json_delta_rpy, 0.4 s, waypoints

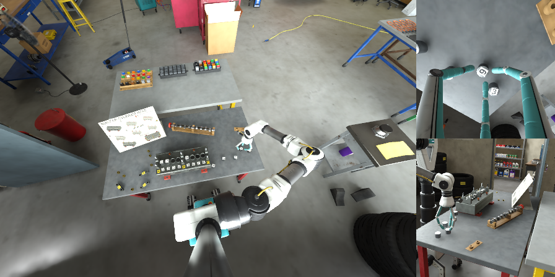R 443 -418 46, 0 0 -100, 12 -99 0, 45, tips 0 -38 199, 21 12 199, -21 12 199. Base. Camera 42 -26 1144, 45 -10 -89, -23 -97 -1

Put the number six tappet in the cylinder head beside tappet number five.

{"arm": {"position": {"x": 0.4, "y": -0.1, "z": -18.2}, "rotation": {"roll": 0.0, "pitch": -0.1, "yaw": 0.3}, "thumb": {"thumb_x": 0.0, "thumb_y": -0.2, "thumb_z": 0.0}, "index": {"index_x": -0.5, "index_y": 0.2, "index_z": 0.1}, "middle": {"middle_x": -0.1, "middle_y": 0.0, "middle_z": -0.1}}, "base": {"forward": 0.0, "left": 0.1, "turn_left": 0.0}}
